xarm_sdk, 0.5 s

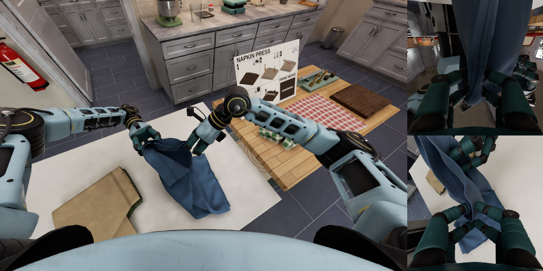R 369 45 209, -17 59 -79, 92 -20 -35, 0, tips 18 -10 129, 19 6 127, -19 5 127, -19 -5 127. L 355 168 212, -76 -65 0, 65 -76 0, 0, tips 18 8 128, 19 -8 128, -19 -10 130, -19 6 128. Base. Head 0 54. Camera 127 1 621, 58 0 -81, 0 -100 0
right.set_servo_cartesian([368.8, 45.0, 209.0, -156.3, -30.6, 65.1])
right.set_gripper_position(0)
right.move_thumb(18.4, -9.9, 128.9)
right.move_index(18.6, 6.3, 126.7)
right.move_middle(-18.6, 4.8, 127.0)
right.move_ring(-18.6, -5.0, 127.2)
left.set_servo_cartesian([354.9, 168.1, 211.6, -140.9, 89.9, 79.7])
left.set_gripper_position(2)
left.move_thumb(18.3, 8.4, 128.1)
left.move_index(18.6, -8.2, 128.5)
left.move_middle(-18.6, -9.9, 129.7)
left.move_ring(-18.6, 6.2, 127.6)
base.move(0.0, 0.0, 0.0)
head.move(0.0, 54.4)

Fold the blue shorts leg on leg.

right.set_servo_cartesian([360.3, 44.1, 213.7, -156.2, -28.3, 62.1])
right.move_thumb(18.8, 10.9, 117.7)
right.move_index(18.6, -19.9, 109.6)
right.move_middle(-18.6, -21.3, 109.0)
right.move_ring(-18.6, 21.0, 109.0)
left.set_servo_cartesian([355.3, 168.7, 211.9, -102.0, 89.9, 119.5])
left.set_gripper_position(0)
left.move_thumb(18.5, -10.0, 118.2)
left.move_index(18.6, 21.0, 109.0)
left.move_middle(-18.6, 22.0, 108.1)
left.move_ring(-18.6, -21.0, 108.9)
base.move(0.0, 0.1, 0.0)
head.move(-0.1, 54.3)
